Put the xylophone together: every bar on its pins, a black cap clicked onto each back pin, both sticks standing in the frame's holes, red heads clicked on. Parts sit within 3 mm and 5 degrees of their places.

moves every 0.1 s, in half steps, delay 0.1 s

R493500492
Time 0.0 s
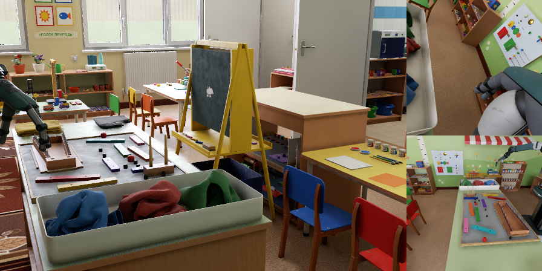C514 R403561486500600499594500466096t515488623i521606624m504606625e289501522

Rm500498500
Ri498500500m500481499
Ri496500500m500456485
Ri495500500m501445462
Rm502460457
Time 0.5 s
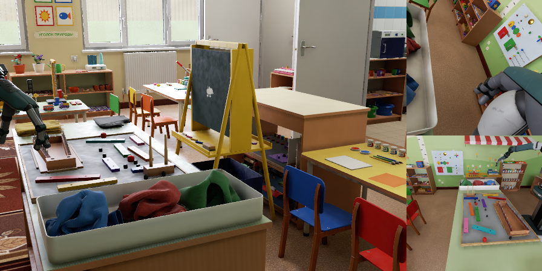C514 R403561486499600499594500466085t515488623i518605624m504571617e289501522

Ri498500500m502483470
hold
Rm500499494
Rt500501500i500499500m500500495
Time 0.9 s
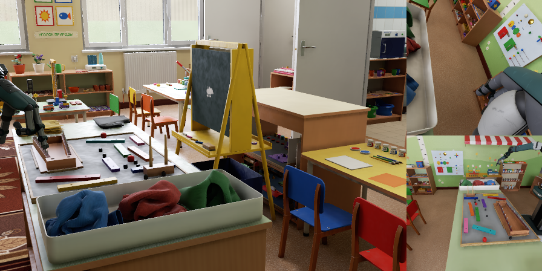C514 R403561486499600499594500466071t515488623i516605624m506544579e289501522

R500504512502496499500t500512501i500489501
R510508541502490499500t500513501i500487501
R517510569500484500500t500514501i500485501
R520512590500480500500t500513500i500486500
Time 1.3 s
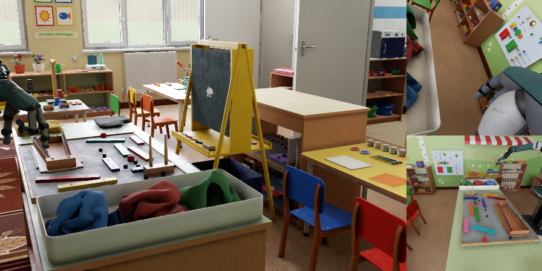C514 R405562491500600500595500470054t515499624i516593625m506544575e289501524

R519512604500480500500t500513500i500487500
R516512611502480499500t500512500i500490500
R514512610502480499500t500507500m500500499
R509512611502480499500t501519497i501482497m500500497
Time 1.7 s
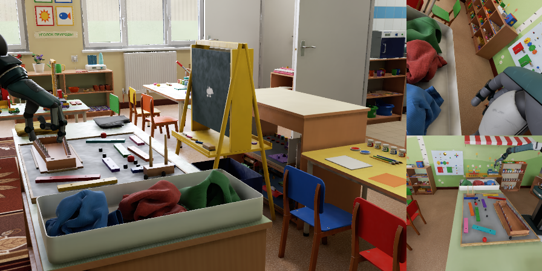C514 R409564512499600499599500484031t515514624i516578625m506544574e291501529

R505512608502480499500t500502500i500499500m500499500
R501512608502480499500t501511498i501489498m500500499
R497512610502478499500t499493501i499508501m500500502
R494512612500478500500
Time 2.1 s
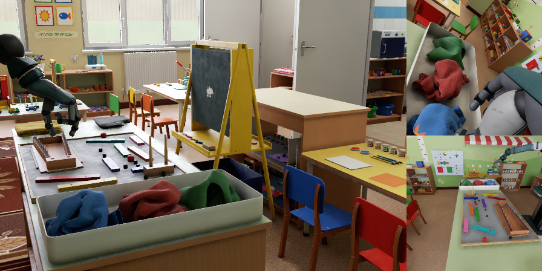C514 R411566534500600499600500498015t516525623i516568624m506543573e291501534

R488512611500480500500m500500501
R485512609502480499500
R481512611502480499500t500499500
R479512610502480499500
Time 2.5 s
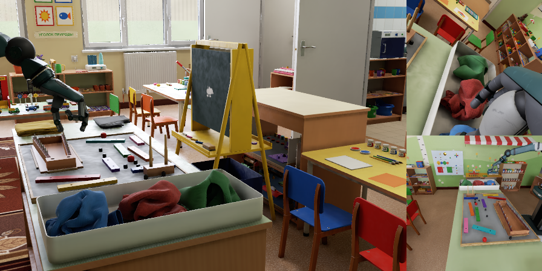C514 R409569556500600499599500512027t515517624i515576625m506543574e291501540

R474514610500480500500
R469514609500480500500
R464512609500480500500
R461512608500480500500
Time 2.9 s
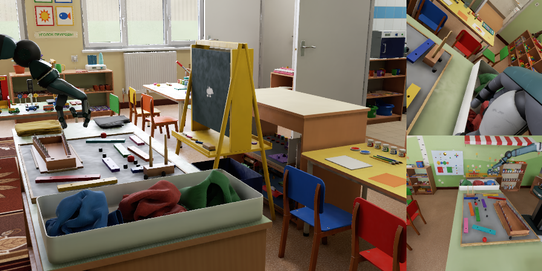C514 R404571578500600499596500527027t515517624i515576625m506543574e290501545

R457512609500480500500
R453512606502482499500
R448512605502482499500
R445512604500480500500
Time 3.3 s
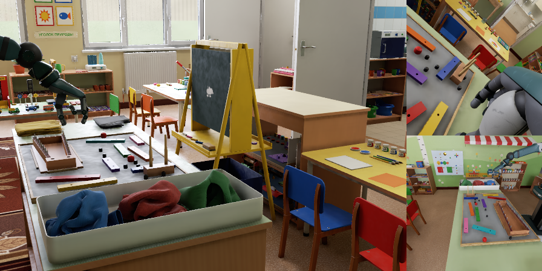C514 R396574599500600500592500540027t515517624i515576625m506543574e288501550

R442512603500480500500
R438512601500480500500
R435512598500480500500
R432512593500482500500
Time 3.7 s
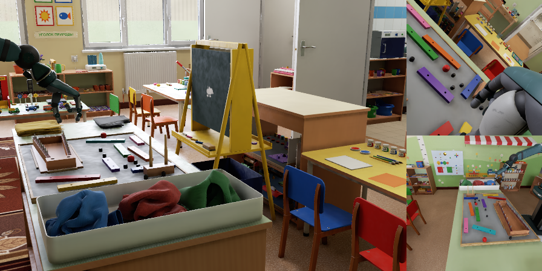C514 R386576618500600500585500553027t515517624i515576625m506543574e286502555

R438512580500484500500
R449508563500488500500
R466506541
R480502521500498500500
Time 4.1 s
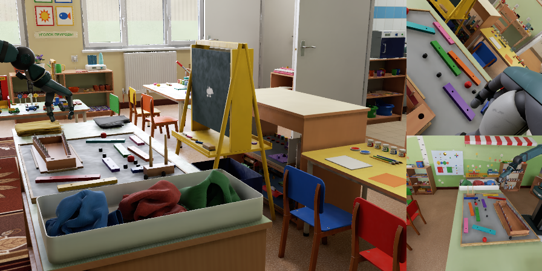C514 R376578632500600500579500562027t515517624i515576625m506543574e285502558

hold
R492500507
hold
hold
hold
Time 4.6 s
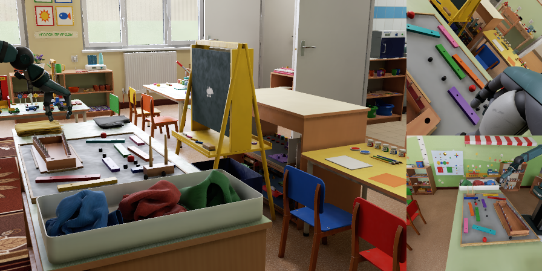C514 R375578633500600500578500562027t515517624i515576625m506543574e284502558

R490502506
R489502509
R489502509
hold
hold
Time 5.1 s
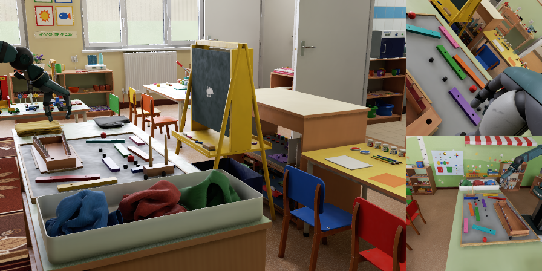C514 R374578633499600500578500562027t515517624i515576625m506543574e284502558

hold
R468500521500496500500
R443500541500490500500
R422500557499484498500
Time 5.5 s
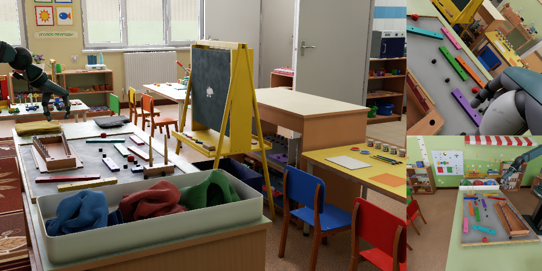C514 R369578637499600500576500565027t515517624i515576625m506543574e282501559

R412502563499482498500
R408502568500482500500
R403502568500482500500
R404500570500480500500
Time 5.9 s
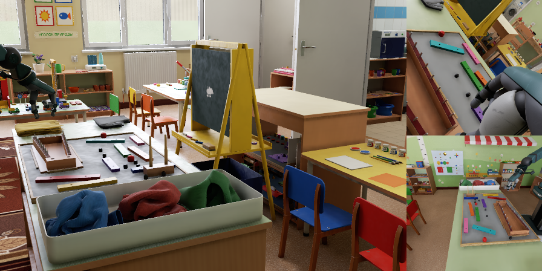C514 R353578648499600500567500574027t515517624i515576625m506543574e277500560

R401500569500480500500
R401502569500480500500
R401502569500480500500
R400502570500480500500
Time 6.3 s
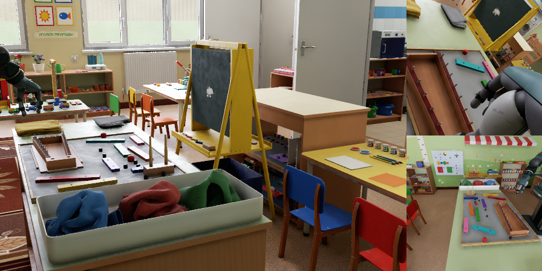C514 R336578661500600500555500583027t515517624i515576625m506543574e274500563

R400502570500482500500
R400502567502482499500
R406502564502482499500
R419502552500486500500
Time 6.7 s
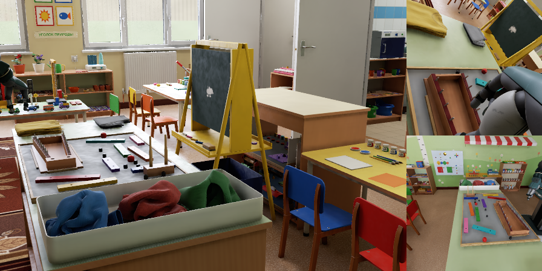C514 R320578673500600501544500590027t515517624i515576625m506543574e271501568

R439500538500492500500
R459500521500496500500
hold
hold
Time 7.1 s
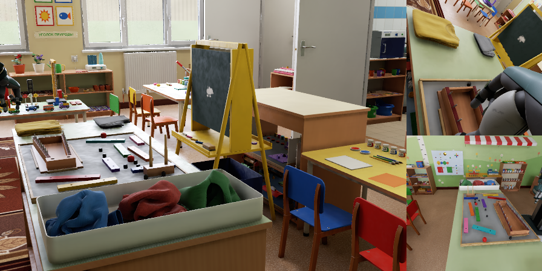C514 R313578678499600500540500592027t515517624i515576625m506543574e269502570

R485502506
hold
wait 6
R486502504
R483502503
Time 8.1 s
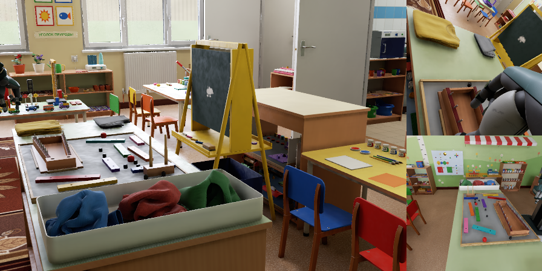C514 R313578678499600501540500592027t515517624i515576625m506543574e269502570

R480502502
hold
hold
hold
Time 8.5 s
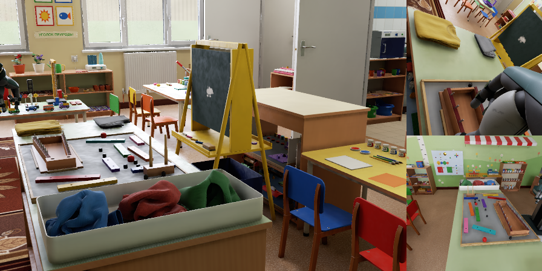C514 R312578678499600501539500592027t515517624i515576625m506543574e269502570

B501500498
B503500493
B506500485
B509500477
R489502504 B513500469
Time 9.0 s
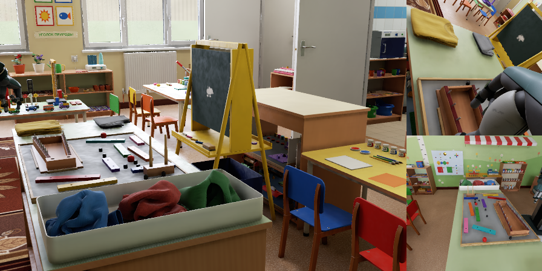C514 R318578676499600501542500591027t515517624i515576625m506543574e273502569

B516499461
R489502504 B519499454
R489500504 B521499448
B524499442
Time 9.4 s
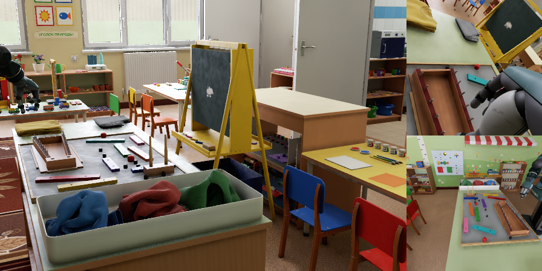C514 R341578667499600501552500585027t515517624i515576625m506543574e284502566

B527498435
R490502506 B529498429
B531498426
B532497423
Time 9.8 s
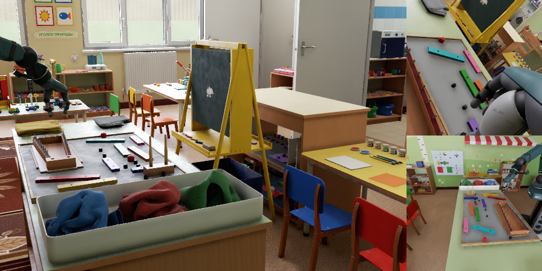C514 R376578648499600501567500574027t515517624i515576625m506543574e302502559

B534497418
B535497415
R491502508 B536497416
B536497413
